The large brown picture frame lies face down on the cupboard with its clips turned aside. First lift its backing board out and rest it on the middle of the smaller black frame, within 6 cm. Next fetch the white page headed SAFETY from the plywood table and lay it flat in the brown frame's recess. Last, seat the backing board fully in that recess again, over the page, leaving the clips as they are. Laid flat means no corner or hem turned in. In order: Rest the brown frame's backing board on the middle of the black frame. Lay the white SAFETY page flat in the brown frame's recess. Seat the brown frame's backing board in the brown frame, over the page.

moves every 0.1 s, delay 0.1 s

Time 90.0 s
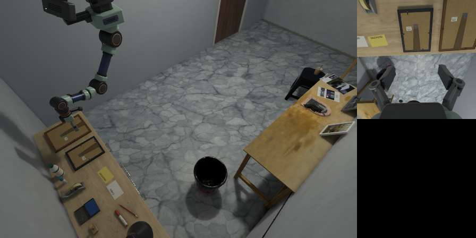C552 R314777451500600500436500577096e352741513

hold
B500499494
B500498479
B500497462
B500496451
B499495451
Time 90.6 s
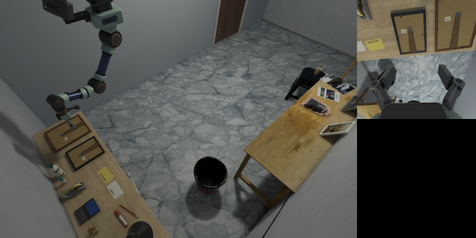C552 R302777459500600500444500583096e346741518

B499496462
B500498480
B501499488
B501498479
B500497462
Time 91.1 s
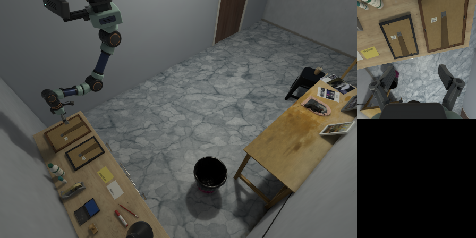C552 R291777469500600500452500588096e341741523

B500496451
B500495452
B500496463
B500498480
B501499487
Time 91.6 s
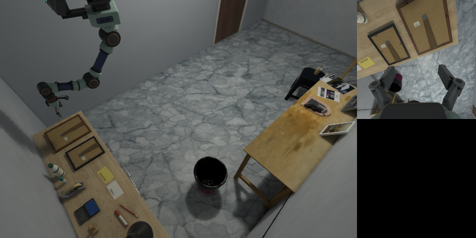C552 R277777485500600500466500594096e334741531

B501498477
B501497461
B501496450
B501496452
B501496464
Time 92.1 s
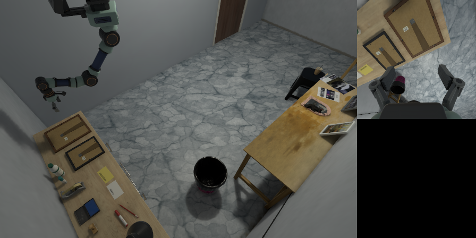C552 R265777502500600500479500598096e328741539

B501498483
hold
hold
hold
hold
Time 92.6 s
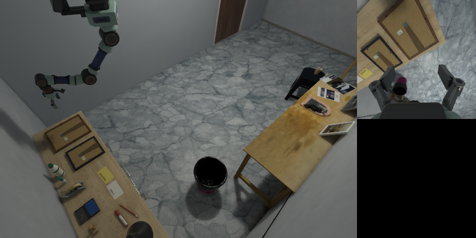C552 R263777505500600500482500598096e327741541

hold
R500502500
R500506500e500506500
R500511500e500512500
R500514500e500516500
R500518500e500519500
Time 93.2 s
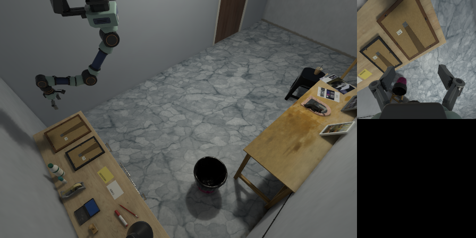C552 R263780505500600500482500598096e327745541

R500522500e500521500
R500527500e501522501
R500525500e501521501
R500521500e500520500
R500519500e500520500
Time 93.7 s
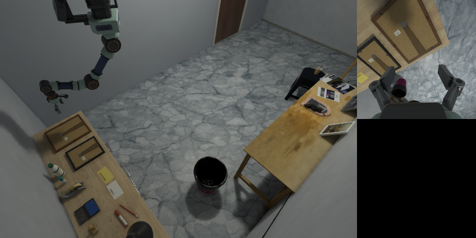C552 R263793505500600500482500598096e327757541

R500520500e500521500
R500521500e500521500
R500519500e500521500
R500520500e500521500
R500522500e500521500
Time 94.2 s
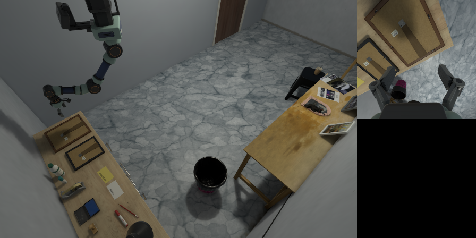C552 R263804505500600500482500598096e327768541

R500521500e500521500
R500520500e500521500
R500519500e500521500
R500520500e500521500
R500521500e500521500
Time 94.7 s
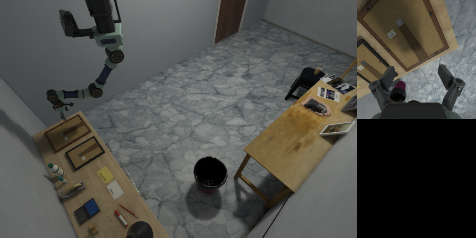C552 R263816505500600500482500598096e327780541

R500522500e500521500
R500521500e500520500
R500520500e500520500
R500520500e500520500
R500519500e500520500
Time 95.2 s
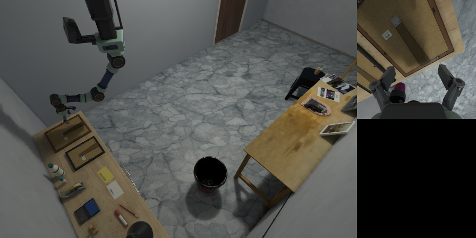C552 R263827505500600500482500598096e327791541

R500520500e500520500
R500520500e500520500
R500520500e500520500
R500518500e500520500
R500514500e499519499
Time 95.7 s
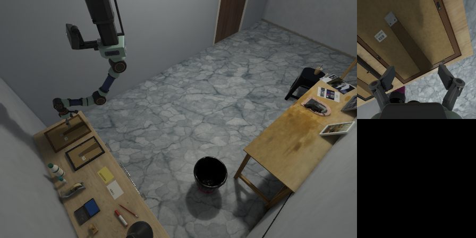C552 R263839505500600500482500598096e327802541

R500511500e499515499
R500506500e499508500
hold
R500501500
hold
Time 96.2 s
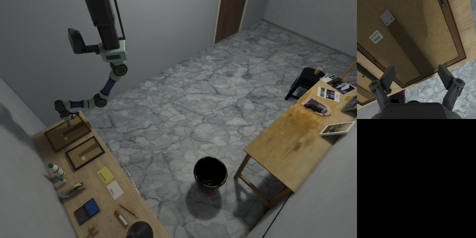C552 R263842505500600500482500598096e327806541

hold
R497503497498495504492
R493504494496490509484
R493505493495488511500
R492505493494488511483
R492505492494488511500
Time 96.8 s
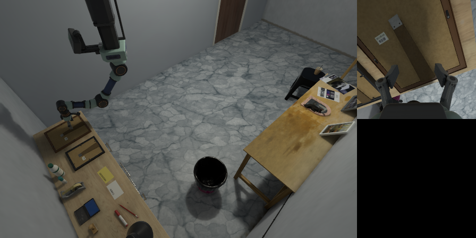C552 R260844503488599493468503595078e331810543

R492505492495488510489
R492505492495488510500
R492505493494489511489
R493505493494489511500
R493504493495488511489
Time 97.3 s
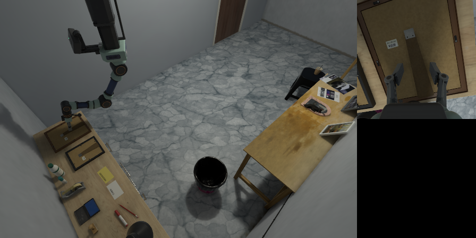C552 R256846499472594479447503585056e337815546

R492504492495488511500
R493504493495489510500
R496503496497494506500
hold
hold
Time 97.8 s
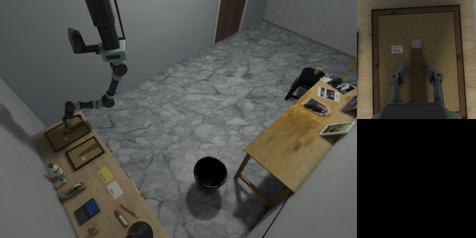C552 R253848496463587467433500574048e340817549

R501500500499500500500
hold
hold
R496509497
R493516494
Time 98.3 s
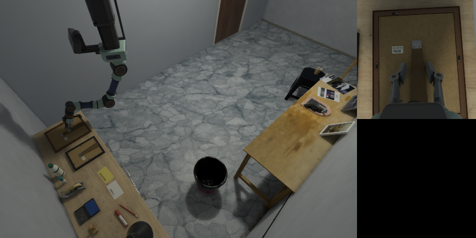C552 R253848495463586466433500574048e340817549

R495514495
R498508498
R500505500
hold
hold
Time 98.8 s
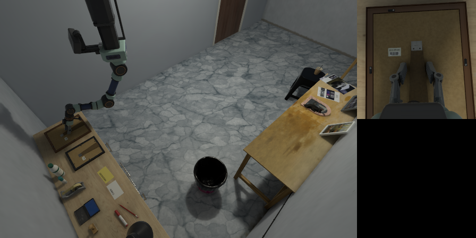C552 R251854494463586466433500574048e339817549

R500501500500499500490
R500501500500499500490
R501502500500500500490
R501502500500500500490
R501502500500500499490
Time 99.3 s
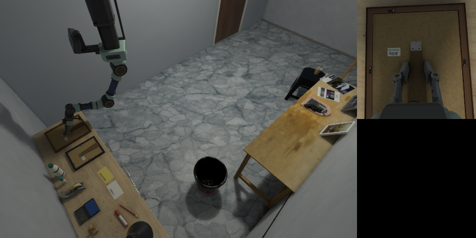C552 R251853494463586466433500574038e339817549

R501502500500500499490
R501502500501500499500
R501498499503500496500
R500494499507500492500
R497489497510500489500
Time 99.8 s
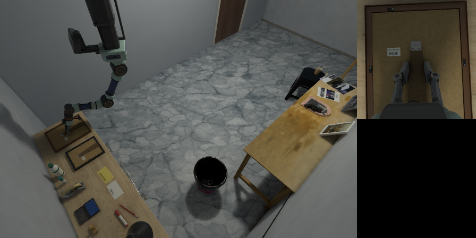C552 R251852494468590471433500574037e336814546

R495487495511500488500
R494486494512500487500
R493485494512500487500
R493486494511500488500
R493488494509500490500
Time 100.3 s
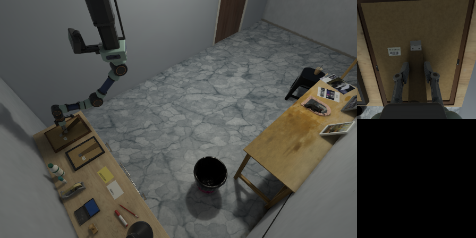C552 R248846491491599492433500574037e319795534

R498487497
R502485502500500500500
R506483506
R504478505
R501474501
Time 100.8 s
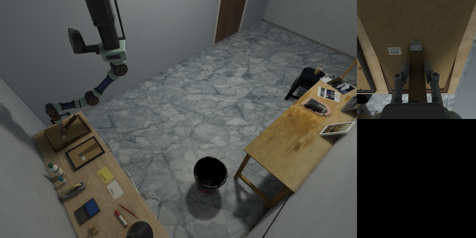C552 R248836492495600495433500574037e316791533

R500475500
R499484499
hold
hold
hold
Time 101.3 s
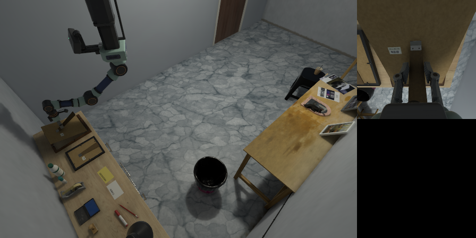C552 R248829491495600495433500574037e315790532

R513499484
R526499468500501500500
R533499460
R531499462
R531499464
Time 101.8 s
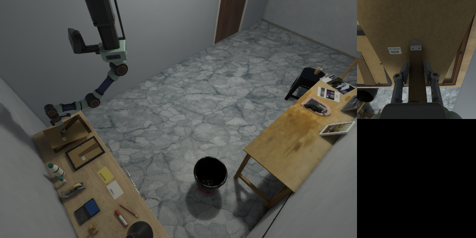C552 R260829477494600496434500575037e322791525

R533499464500501500500
R535500465
R535501468
R537501469499501499500
R538500470
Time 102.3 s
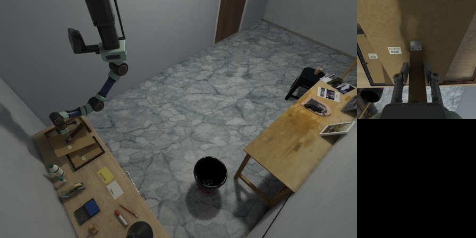C552 R279829458494600496435500576037e331793516

R539500471
R540501472500500500500
R540502474500501500500
R538504475
R522512485
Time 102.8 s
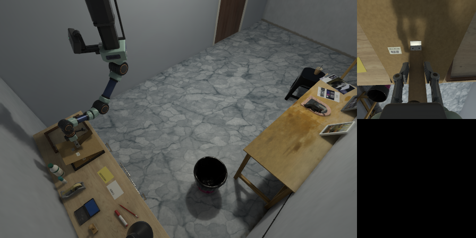C552 R301831443494600496436500577037e342794509

R505520494
R496521498
R495519497
R496516497498500502500
R498515499496500505500
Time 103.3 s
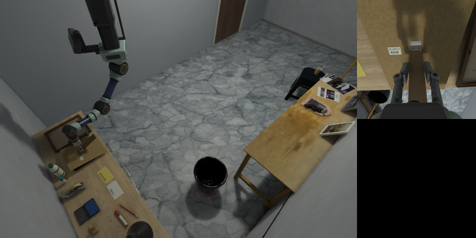C552 R301841441494600495436500577037e343794509

R503514503493500509500
R507512506490500512500
R508513507489500513500
R506514505489500513500
R504513503489500513500
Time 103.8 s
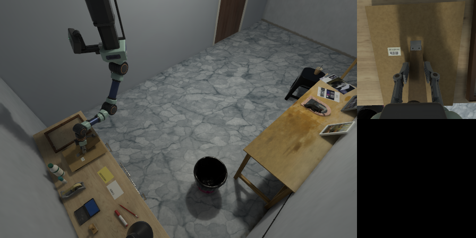C552 R304848443473594478436500577037e354811522

R504511503490500512510
R502506502494500507500
hold
R499500499499500501500
hold
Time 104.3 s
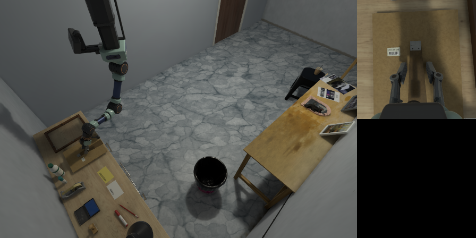C552 R305851444463587469436500577047e359817529

hold
hold
R501490501502497502500
R502481503505494505500
R501482504506491508500
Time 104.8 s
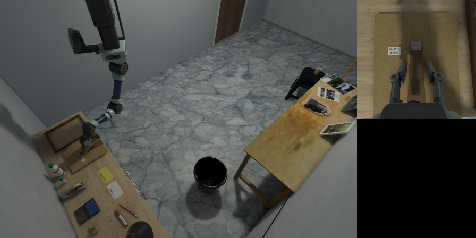C552 R305847445461587470433495574047e360817529

R499488507507489510500
R498491511508488511500
R497492512509488511500
R497494512509487511500
R497496511508488511500
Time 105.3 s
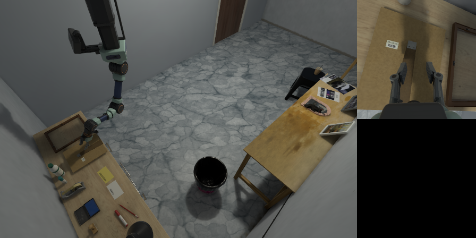C552 R304842450451582472421471554047e362819532

R497497512508488511500
R496496511508488511500
R496497511508488511500
R497497510508488511503
R497496511509488511503
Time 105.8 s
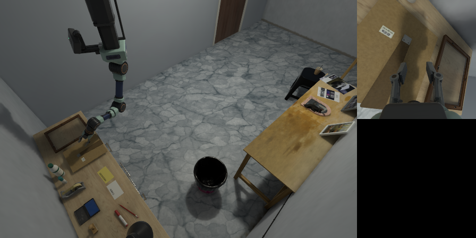C552 R302840456441575471420448529048e365822539

R497496511509488511500
R496496511508487511500
R497497511508487511500
R497496510508488511500
R497496510508488511500
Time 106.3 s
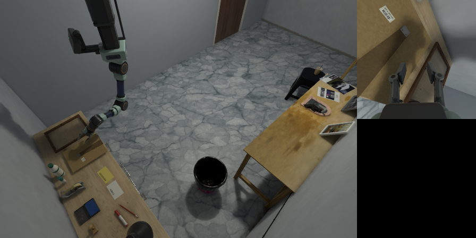C552 R301838462433567468429430500050e368825546

R497496510508488511500
R497496511508488511500
R497496510508488511500
R497497510507489510500
R498498506504493507500
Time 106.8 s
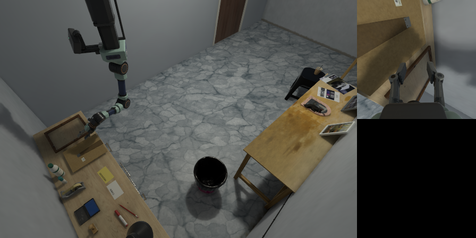C552 R299835467429559461447419475050e372827555

hold
hold
hold
hold
B495501504
B486503510
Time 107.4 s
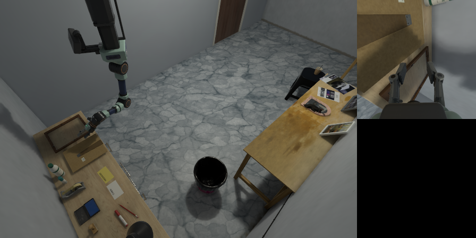C552 R299835468428557460450418472050e373827556

B476504518
B467505524
B459507530
B451508537
B445509541
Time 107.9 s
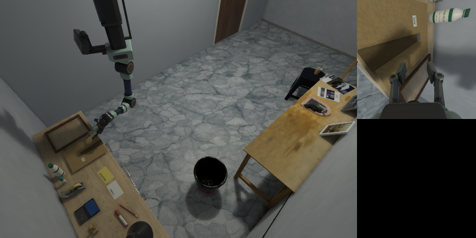C552 R325835462432557454453418468050e394827556

B440509544
B436510548
B433510550
B433510550
B434509549
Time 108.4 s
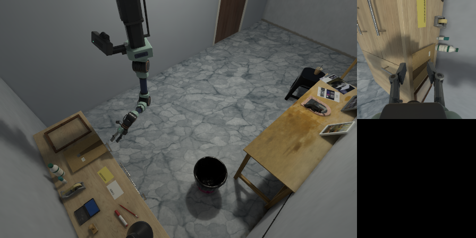C552 R380835457441557443459418460050e431827562

B436509548
B439509546
B445509542
B451508537
B457507532
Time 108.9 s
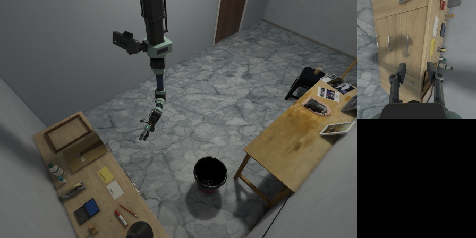C552 R433835461452557434466418454050e464827573

B464506527
B474505520
B483503513
B493501505
B496503504
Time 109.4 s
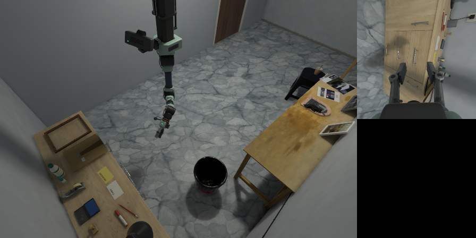C552 R457835467457557430470418451050e477827579

B492508508
B483514516
B474520523
B467526530
B462531535
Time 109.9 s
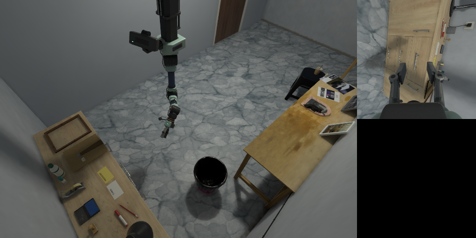C552 R474835466461557428473418450050e491827580

B457534539
B452537543
B448540547
B447541549
B446541550
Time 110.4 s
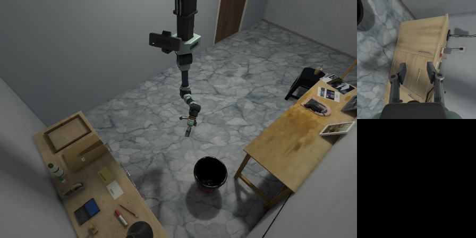C552 R527835470473557422481418446050e526827585

B446542550
B448540547
B450539546
B453537543
B458533539
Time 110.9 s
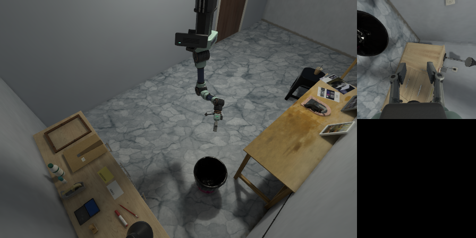C552 R585835485488557419491418444050e562827597

B463529534
B470524528
B477519522
B484513515
B492507508
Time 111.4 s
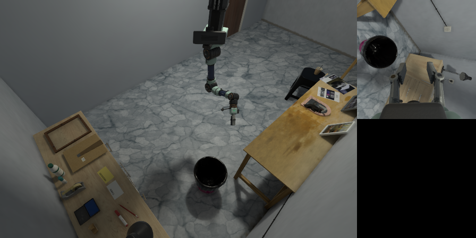C552 R618835498497557418497418443050e581827607

B497504504
R498500499 B497508506
B494517512
B490527520
B486535528
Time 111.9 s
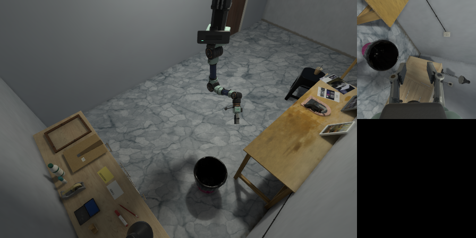C552 R628835501500557418500418443050e589827608

B482543534
B480550538
B478554541
B476559546
B475561547
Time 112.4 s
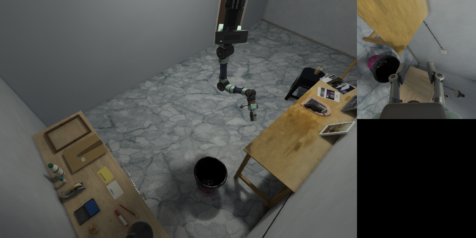C552 R672835511511557419507418444050e620827612

B474563549
B474562549
B474562549
B475560547
B478556543
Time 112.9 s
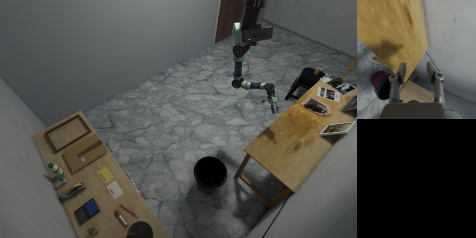C552 R728835535526557422518418446050e658827625

B480550539
B482544535
B485539530
B488530523
B491522518
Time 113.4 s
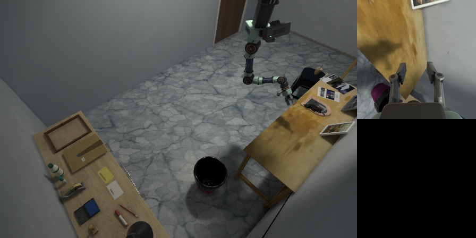C552 R764835558536557426525418449050e681827636

B495513511
B499506504
B502506504
B503514511
B504525519
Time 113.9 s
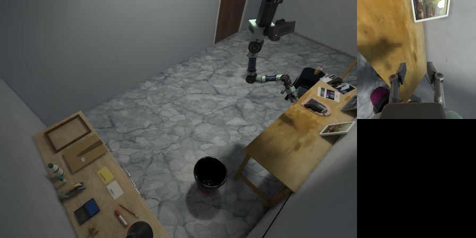C552 R773835564539557428527418450050e687827638

B505535525
B506544531
B507550537
B507556541
B508562546
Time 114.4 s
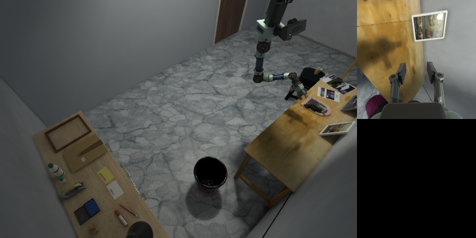C552 R804835577547557432532418453050e713827642

B509564547
B509566549
B509569551
B508568550
B508566548
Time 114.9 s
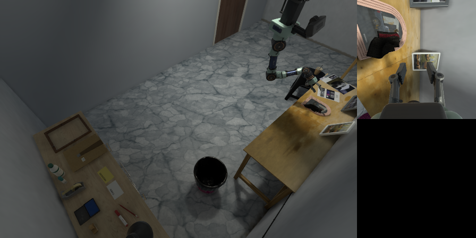C552 R851835606558557442540418460050e749827652

B508561545
B508556542
B507549537
B506544532
B505534525
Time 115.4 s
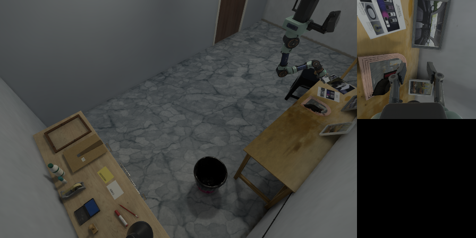C552 R886835637567557452546418467050e777827666

B504526519
B502516512
B501507506
hold
hold
